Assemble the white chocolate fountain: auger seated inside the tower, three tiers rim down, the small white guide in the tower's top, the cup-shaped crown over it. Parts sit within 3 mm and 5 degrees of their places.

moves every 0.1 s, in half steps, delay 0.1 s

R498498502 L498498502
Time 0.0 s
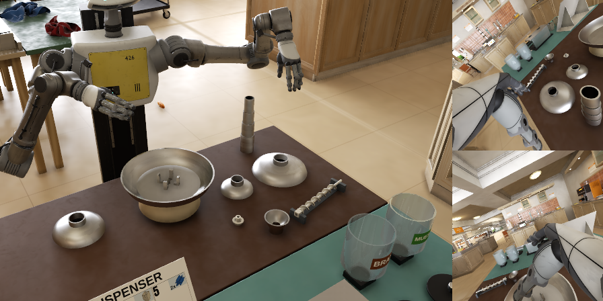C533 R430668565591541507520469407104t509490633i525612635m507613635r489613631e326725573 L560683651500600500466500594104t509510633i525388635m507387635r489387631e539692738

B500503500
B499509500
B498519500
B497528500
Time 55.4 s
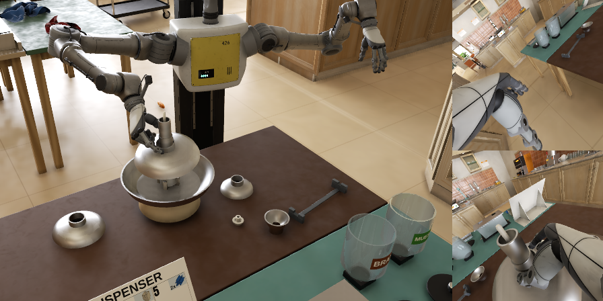C533 R456694553577562483466516407034t513516634i516583635m507549567r489547560e361645641 L652683696500600500466500594104t509510633i525388635m507387635r489387631e631692783

R500508506494500502500t502530493
R501508508488500505500t502530493
R501506510484500505500t502530493
R501508508482500505500t502530493
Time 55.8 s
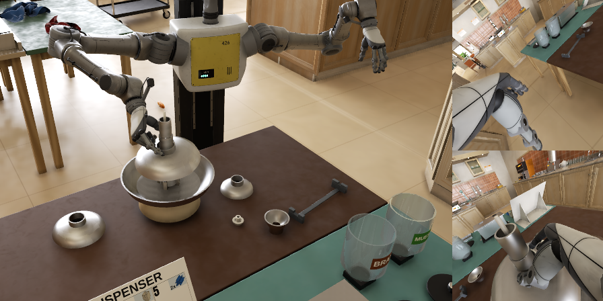C533 R457696554575562479466510406034t513516634i516583635m507549567r489547560e361646641 L652683696500600500466500594104t509510633i525388635m507387635r489387631e631692783

R500512506486500505500t502530493
R500518504t502530493
R498524502498500502500t502530493
R498530502t502530493
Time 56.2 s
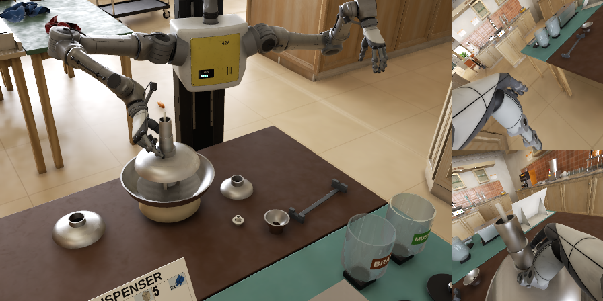C533 R457700555574563474466501406033t513516634i516583635m507549567r489547560e361647641 L652683696500600500466500594104t509510633i525388635m507387635r489387631e631692783

R498532502t502530493
R498526502t502530493
R498520502t502530493
R498510502t501530493
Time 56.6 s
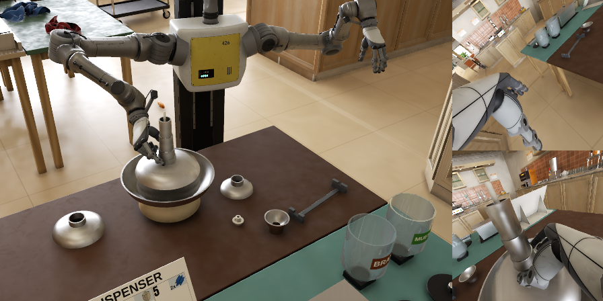C533 R457707555573563474466501406033t513516634i516583635m507549567r489547560e362649640 L652683696500600500466500594104t509510633i525388635m507387635r489387631e631692783

R498504502t501530493
Rt501530493
Rt501530493
Rt501530493
Rt501530493
R500500502t500518497i502483497
R500502502t500503500i500497500
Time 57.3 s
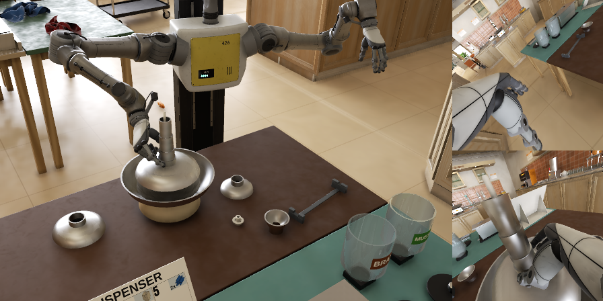C533 R457708555573563474466501406033t513516634i516583635m507549567r489547560e362650639 L652683696500600500466500594104t509510633i525388635m507387635r489387631e631692783

Rt500499500i500501500
hold
R496498502t500499500
R490490505i500501500
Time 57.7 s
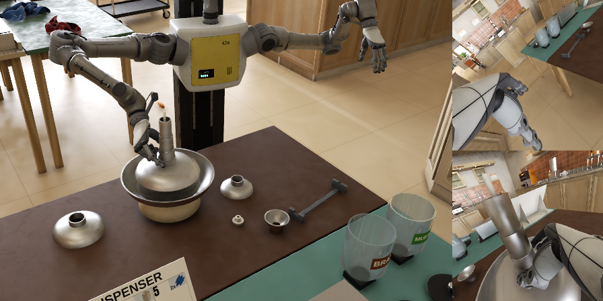C533 R457708555573563474466501406036t513515634i516586635m507549567r489547560e362650639 L652683696500600500466500594104t509510633i525388635m507387635r489387631e631692783

R480480507t500496500i500503500
R467466514t499493500i500508500m500499505r500498504
R455458517t499492500i500510500m500499506r500499505
R449458514500500498500t499491500i500510500m500500506r500499506
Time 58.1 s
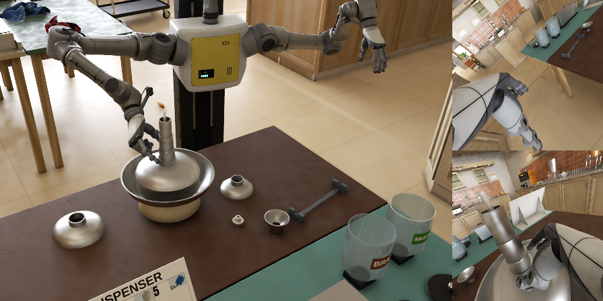C533 R452703557573563474466501406044t512509634i516592635m507548570r489546562e359647644 L652683696500600500466500594104t509510633i525388635m507387635r489387631e631692783

R442466502500502498500t498491500i500510500m500500506r500499506
R431482485500506500500t499492500i500508500m500500506
R420500467500508500500m500499505r500498504
R413514456498510498500
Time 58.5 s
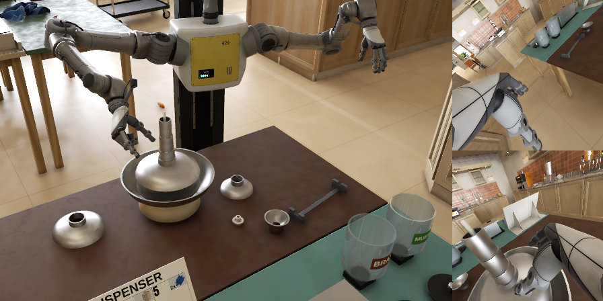C533 R438697555572563472463501407061t510498634i516604635m507548578r489544569e355644653 L652683696500600500466500594104t509510633i525388635m507387635r489387631e631692783

R412524450498514498500
R412532450498516500500
R414538450500514500500
R416542450500514500500
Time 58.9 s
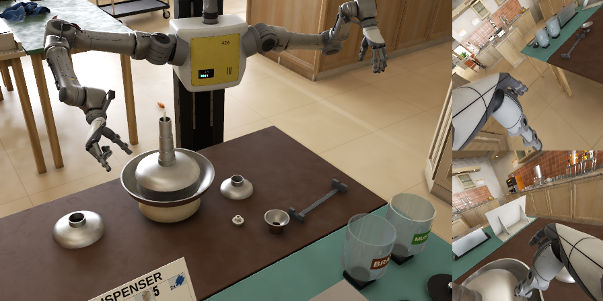C533 R419704543569562464454501411062t510497634i516605635m507547580r489543571e354646654 L652683696500600500466500594104t509510633i525388635m507387635r489387631e631692783

R417546454498516500500e508514477
R419550455498516500500
R421552459498514500500e502536478
R426556467498514500500e495552486 Le498498500
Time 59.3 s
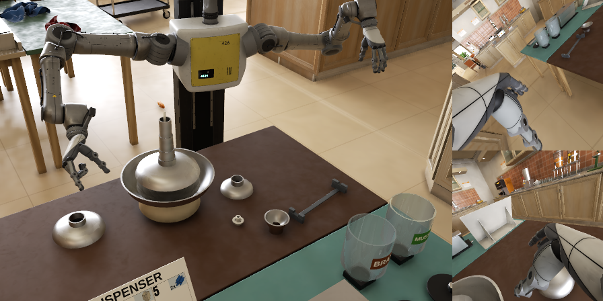C533 R402714533565562457445500417062t510497634i516605635m507547580r489543571e355649650 L652683696500600500466500594104t509510633i525388635m507387635r489387631e631692783

R428558475498514500500
R435558482498512498500
R443560490498508498500e484580507 Le500498502
R458556497500506500500
